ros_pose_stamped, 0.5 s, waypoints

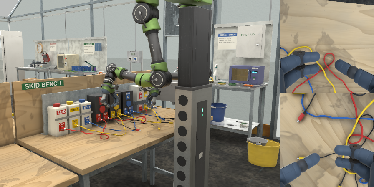R 258 -34 148, 23 18 -96, 84 -54 10, 24, tips 0 -21 130, 12 20 131, -12 20 131. L 262 331 204, -25 -1 -97, 0 100 -1, 24, tips 0 21 130, 12 -20 130, -12 -20 130. Base. Camera -920 1420 546, 65 -74 -16, -75 -66 0
right_pose: {position: {x: 0.2582, y: -0.0341, z: 0.1484}, orientation: {x: -0.865, y: -0.480, z: -0.146, w: 0.022}}
right_gripper: {position: 0.0237}
right_thumb: {thumb_x: 0.0000, thumb_y: -0.0207, thumb_z: 0.1298}
right_index: {index_x: 0.0115, index_y: 0.0201, index_z: 0.1309}
right_middle: {middle_x: -0.0115, middle_y: 0.0201, middle_z: 0.1308}
left_pose: {position: {x: 0.2615, y: 0.3312, z: 0.2037}, orientation: {x: 0.000, y: -0.992, z: 0.003, w: 0.127}}
left_gripper: {position: 0.0240}
left_thumb: {thumb_x: 0.0000, thumb_y: 0.0210, thumb_z: 0.1297}
left_index: {index_x: 0.0115, index_y: -0.0200, index_z: 0.1305}
left_middle: {middle_x: -0.0115, middle_y: -0.0202, middle_z: 0.1305}
base: {forward: 0.0000, left: 0.0000, turn_left: 0.000}

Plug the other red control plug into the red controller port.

right_pose: {position: {x: 0.2593, y: 0.0476, z: 0.1177}, orientation: {x: -0.984, y: -0.177, z: -0.030, w: -0.014}}
right_gripper: {position: 0.0238}
right_thumb: {thumb_x: 0.0000, thumb_y: -0.0208, thumb_z: 0.1299}
right_index: {index_x: 0.0115, index_y: 0.0204, index_z: 0.1310}
right_middle: {middle_x: -0.0115, middle_y: 0.0201, middle_z: 0.1312}
left_pose: {position: {x: 0.2602, y: 0.3334, z: 0.2031}, orientation: {x: 0.000, y: -0.992, z: 0.000, w: 0.129}}
left_gripper: {position: 0.0239}
left_thumb: {thumb_x: 0.0000, thumb_y: 0.0207, thumb_z: 0.1294}
left_index: {index_x: 0.0115, index_y: -0.0198, index_z: 0.1304}
left_middle: {middle_x: -0.0115, middle_y: -0.0205, middle_z: 0.1312}
base: {forward: -0.0001, left: 0.0000, turn_left: 0.000}
